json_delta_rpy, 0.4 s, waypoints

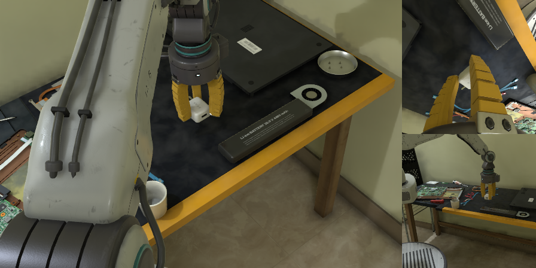R 587 8 53, 1 0 -100, -96 -28 -1, 43. Camera -100 -145 723, 67 15 -73, 15 -99 -7

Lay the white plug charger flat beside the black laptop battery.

{"arm": {"position": {"x": -87.4, "y": -14.2, "z": -4.3}, "rotation": {"roll": 0.0, "pitch": 0.5, "yaw": 0.0}, "grip": 0.33}}
